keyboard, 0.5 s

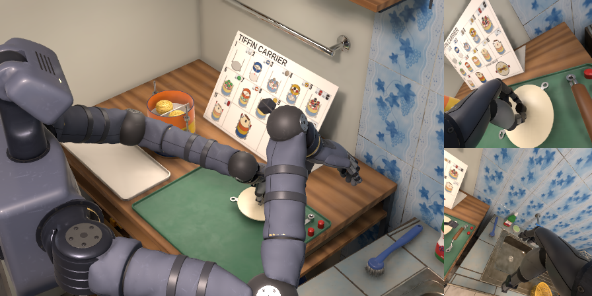R 193 940 1049, 0 100 0, 88 0 47, 96, tips 15 -12 123, 21 106 124, 4 106 125, -13 107 122, -28 104 102. L 98 1285 1382, 2 100 4, -41 4 -91, 8, tips 15 -29 124, 16 -61 125, 6 -43 71, -10 -40 62, -21 -39 56. Base. Camera 1332, -1 63 78, 100 1 0

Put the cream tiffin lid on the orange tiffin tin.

L> a1 r114 w1 e10 x8 middle 0 0 -5 ring 0 -1 -4 little -1 -2 -4
